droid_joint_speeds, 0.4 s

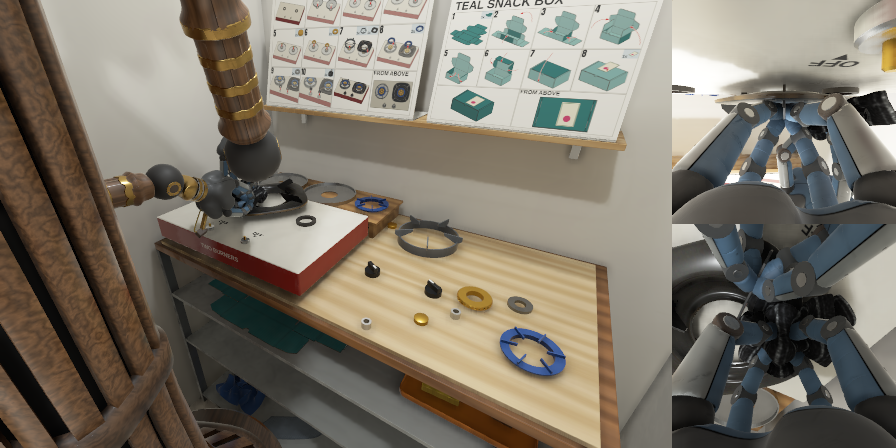R joints 4 17 -29 89 13 -107 -29, 595 -46 954, -9 5 -100, 56 83 -1, 18, tips 0 -20 176, 19 0 176, -4 18 176, -21 -3 176. L joints 1 -21 -32 104 -24 -27 -29, 524 -86 943, 79 -33 -52, -7 79 -61, 1, tips 0 12 174, 9 -1 179, -1 -9 178, -9 2 179. Torso joints 616. Base. Camera -374 -473 1362, 88 11 -47, 12 -99 -1

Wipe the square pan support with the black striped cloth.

[-0.02, 0.01, 0.00, -0.02, 0.01, 0.01, 0.02, 0.98, 0.000, 0.000, 0.000, 0.000, 0.000, 0.000, 0.000, 0.000, 0.000, 0.000, 0.000, 0.000, 0.00, 0.00, 0.00, 0.00, 0.00, 0.00, 0.00, 1.00, 0.000, 0.000, 0.000, 0.000, 0.000, 0.000, 0.000, 0.000, 0.000, 0.000, 0.000, 0.000, 0.000, 0.000, 0.000, 0.000]
